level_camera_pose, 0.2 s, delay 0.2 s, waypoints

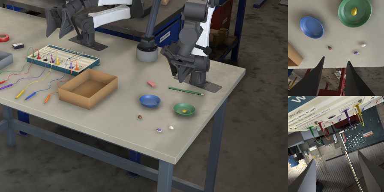R -351 823 1928, -50 29 -82, 81 -20 -56, 75. L 155 774 1494, -40 91 -10, 50 13 -86, 40. Camera 926, 2 50 87, 100 -4 0
R412706732450529418581480444075 L539694624460591490550513414040

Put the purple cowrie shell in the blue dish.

L534703606433574505504510401040
